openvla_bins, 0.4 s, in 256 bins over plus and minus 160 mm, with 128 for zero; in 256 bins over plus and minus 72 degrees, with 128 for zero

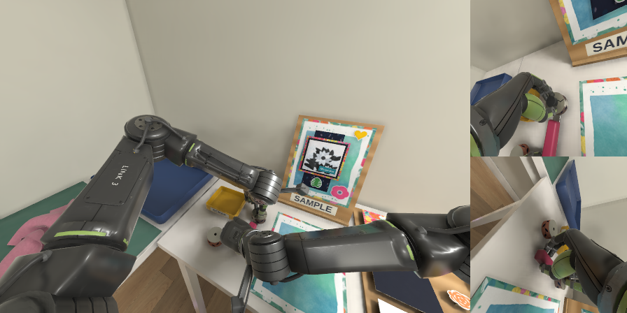R 15 264 480, 26 54 80, -85 -27 46, 20, tips 16 27 124, 24 62 125, 6 62 125, -10 43 56, -22 42 51. L 86 189 558, 1 86 50, 3 50 -86, 18, tips 15 -29 124, 24 -62 126, 6 -61 125, -10 -43 55, -22 -42 51. Base. Camera 494, 0 -86 -51

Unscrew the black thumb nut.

128 128 128 128 128 128 15 128 128 128 128 128 128 128 128 128 128 128 128 128 128 128 128 128 128 128 88 104 9 127 136 130 128 124 130 128 125 130 128 128 128 128 128 128 128 128 128
